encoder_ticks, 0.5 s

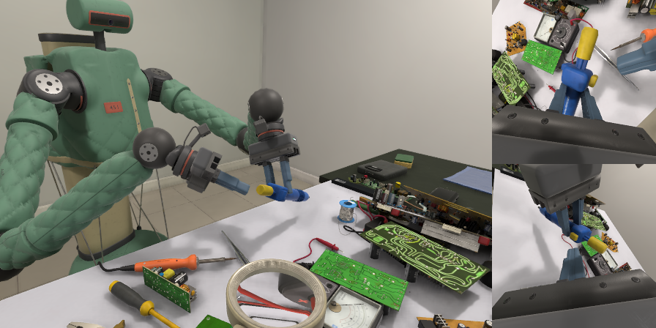R joints 35 35 -19 112 -132 63 -43, 877 -230 147, 77 47 -43, 62 -41 67, 0. L joints 66 7 -52 81 48 -85 148, 938 -166 134, 42 -36 -84, -91 -12 -40, 28. Torso joints 494. Camera 1201 -722 413, -51 79 -33, 84 54 1
2452,2445,1827,3322,545,2765,1554,0,2800,2126,1459,2971,2589,1083,3735,28,494

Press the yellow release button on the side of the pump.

2464,2419,1785,3304,479,2723,1515,0,2800,2127,1459,2972,2589,1083,3735,0,494
